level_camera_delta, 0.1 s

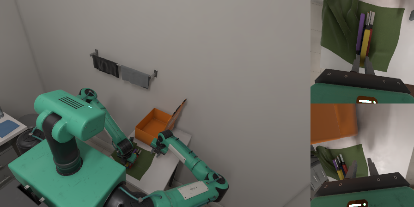R 100 1001 751, -21 97 12, 88 24 -40, 33. L -66 1017 682, 9 98 18, 90 0 -43, 15. Base. Camera 1063, 6 61 79, 99 -10 0

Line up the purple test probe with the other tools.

R500500500 L499503500500500500494 B500500500
